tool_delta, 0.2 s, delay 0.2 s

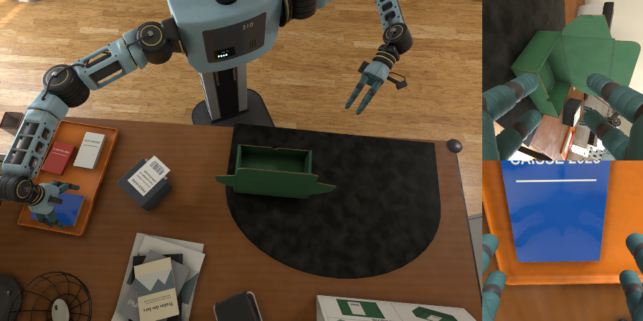R -570 918 189, 0 100 1, 18 -1 98, 106, tips 19 -61 131, 19 61 131, -19 61 131, -19 -61 131. L 325 789 459, -52 38 -76, -21 -93 -31, 39, tips 19 28 131, 19 -28 131, -19 -28 131, -19 28 131. Base. Camera 980, -2 94 34, 100 2 0

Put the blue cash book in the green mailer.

R502498542501500500501t500501500i500500500m500500500r500501500 L500500500500500500500t500500499i500500500m500500500r500500500 B500500500
